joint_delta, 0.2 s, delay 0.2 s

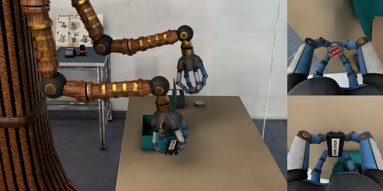R joints 12 0 -10 96 6 -84 -125, 601 -223 895, 22 10 -97, -56 83 -4, 68, tips 0 -44 178, 45 3 178, 3 44 177, -44 -3 177. L joints 8 18 -18 89 5 -95 30, 719 171 1003, 19 -3 -98, -93 -34 -17, 49, tips 0 35 178, 35 0 178, 0 -34 178, -34 0 178. Torso joints 638. Base. Camera 518 -1684 1702, -3 93 -37, 100 3 0

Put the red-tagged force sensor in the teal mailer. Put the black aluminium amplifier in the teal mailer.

R503431500574463565652485t501511496i482485493m486486494r514514495 L558364503703503514304485t500488495i480502490m500517492r518501492 B500500500
